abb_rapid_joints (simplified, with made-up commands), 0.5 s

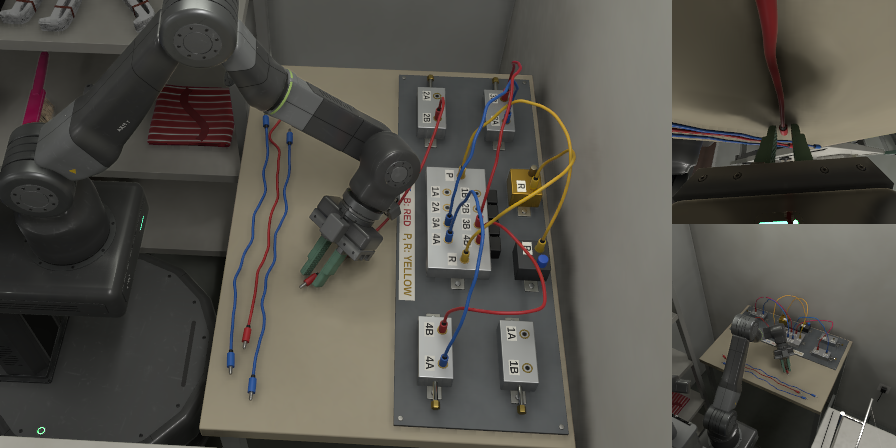R joints -5 51 79 -26 89 -29, 516 -120 816, -51 -49 -71, 69 -72 0, 20. Torso joints 329. Base. Camera 584 -811 1948, -3 57 -82, 100 5 0
MoveAbsJ [-4.8,50.8,78.8,-26.4,88.5,-28.9], v10, fine, tool0;
g_MoveTo 19.7;
Set_torso [329.1];
Set_base [0.0,0.0,0.0];

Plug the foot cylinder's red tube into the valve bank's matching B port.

MoveAbsJ [-4.8,50.7,78.8,-26.4,88.6,-29.0], v10, fine, tool0;
g_MoveTo 0.0;
Set_base [0.0,-0.1,0.0];
